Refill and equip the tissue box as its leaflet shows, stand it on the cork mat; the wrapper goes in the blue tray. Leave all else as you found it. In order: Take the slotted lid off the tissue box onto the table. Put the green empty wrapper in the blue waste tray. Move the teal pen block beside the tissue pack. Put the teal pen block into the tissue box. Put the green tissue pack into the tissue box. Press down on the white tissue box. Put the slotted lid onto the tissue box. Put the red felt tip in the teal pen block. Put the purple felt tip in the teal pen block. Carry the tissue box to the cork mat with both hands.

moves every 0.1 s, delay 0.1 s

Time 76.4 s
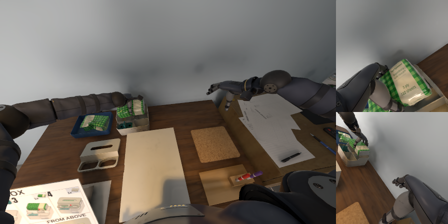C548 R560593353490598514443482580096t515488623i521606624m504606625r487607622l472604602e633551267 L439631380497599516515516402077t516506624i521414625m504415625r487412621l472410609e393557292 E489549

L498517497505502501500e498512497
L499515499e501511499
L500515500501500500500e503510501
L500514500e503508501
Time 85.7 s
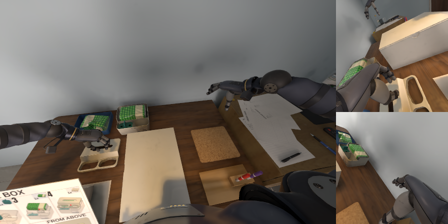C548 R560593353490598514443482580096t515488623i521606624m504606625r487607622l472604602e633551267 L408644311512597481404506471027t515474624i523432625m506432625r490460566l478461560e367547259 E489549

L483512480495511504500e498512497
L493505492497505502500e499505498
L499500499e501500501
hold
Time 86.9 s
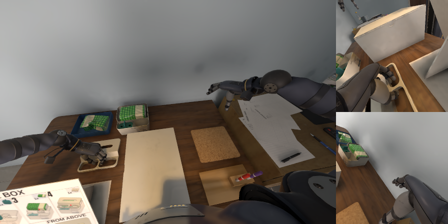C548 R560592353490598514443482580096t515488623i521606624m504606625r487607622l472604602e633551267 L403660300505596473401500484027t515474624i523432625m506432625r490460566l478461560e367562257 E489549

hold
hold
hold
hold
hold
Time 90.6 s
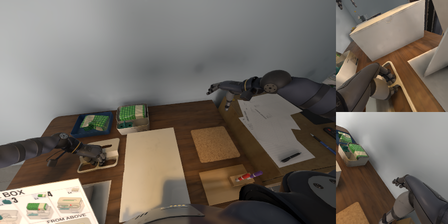C548 R560593353490598514443482580096t515488623i521606624m504606625r487607622l472604602e633551267 L403661300505596473401500484004t516463625i523444624m507445625r491460560l479461554e366561256 E489549

L500461500e491486479
L500457499
L499452499
L500448501
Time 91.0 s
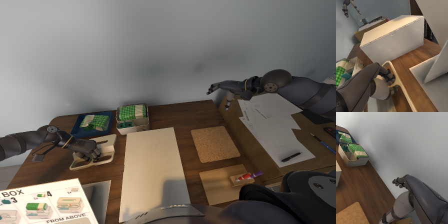C548 R560592353490598514443482580096t515488623i521606624m504606625r487607622l472604602e633551267 L403642300505596474401501484004t516463625i523444624m507445625r491460560l479461554e363554248 E489549

L502450503
L505454506
L509461512501500500500
L513469518502500501500
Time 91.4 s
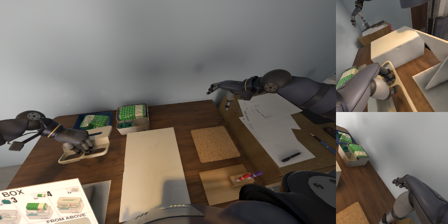C548 R560592353490598514443482580096t515488623i521606624m504606625r487607622l472604602e633551267 L405622303505597475401501484004t516463625i523444624m507445625r491460560l479461554e361549243 E489549

L518478526503500501500
L523486533505500501500
L527493538506500501500e511491534
L530498541506500501500e514494538
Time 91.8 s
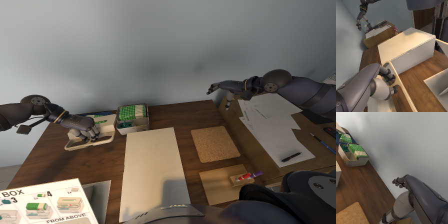C548 R560592353490598514443482580096t515488623i521606624m504606625r487607622l472604602e633551267 L414615316503598481401500484004t516463625i523444624m507445625r491460560l479461554e365545254 E489549

L531499543506500501500e516498538
L531500543507500501500e518500537
L530500543507500501500e520498535
L530500542507500501500
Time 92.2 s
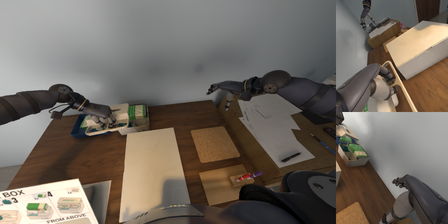C548 R560593353490598514443482580096t515488623i521606624m504606625r487607622l472604602e633551267 L427616335501599489401500484004t516463625i523444624m507445625r491460560l479461554e373545271 E489549

L530501542507500501500
L529503541507500501500
L525509536506500500500
L520517528505500500500
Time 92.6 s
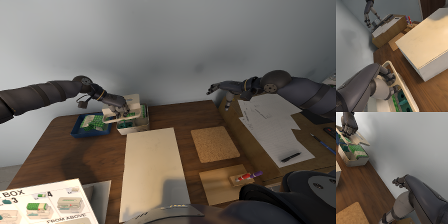C548 R560593353490598514443482580096t515488623i521606624m504606625r487607622l472604602e633551267 L440618352500600497401500485004t516463625i523444624m507445625r491460560l479461554e384547284 E489549

L511527516
L503533505
L499524500
hold
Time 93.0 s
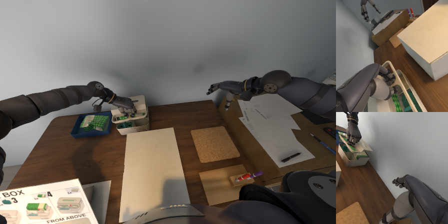C548 R560593353490598514443482580096t515488623i521606624m504606625r487607622l472604602e633551267 L443629356500600499401500484004t516463625i523444624m507445625r491460560l479461554e388554289 E489549

hold
hold
L499509501495502502500
L499518503490503503500
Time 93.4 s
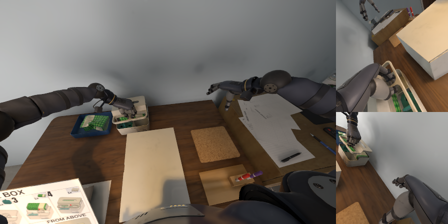C548 R560593353490598515443482580096t515488623i521606624m504606625r487607622l472604602e633551268 L442630357499600497401499485004t516463625i523444624m507445625r491460560l479461554e390555290 E489549

L500520502491503502500
L501517501495502501500
L500515500501501501500
L500515499505501501500
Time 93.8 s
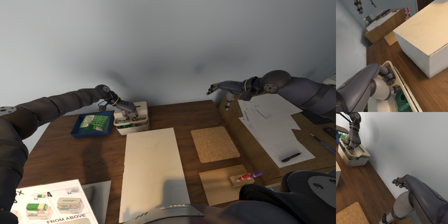C548 R560593352490598514443482580096t515488623i521606624m504606625r487607622l472604602e633551267 L442638357497599489401496489004t516463625i523444624m507445625r491460560l479461554e396560294 E489549

L499515498509500502500
L500515498510500502500
L500514500509500501500
L501512500506500501500
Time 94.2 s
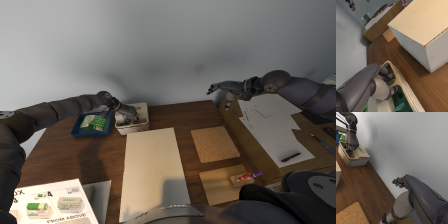C548 R560593353490598514443482580096t515488623i521606624m504606625r487607622l472604602e633551267 L442645357495600502401495489004t516463625i523444624m507445625r491460560l479461554e393562292 E489549

L500507500
L499502500502500500500
L500500500501500500500
hold
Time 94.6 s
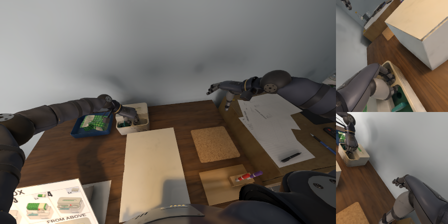C548 R560593353490598514443482580096t515488623i521606624m504606625r487607622l472604602e633551267 L442647357494600505401495488004t516463625i523444624m507445625r491460560l479461554e392563291 E489549

L500500500
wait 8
Re500503500
hold
Re500499500
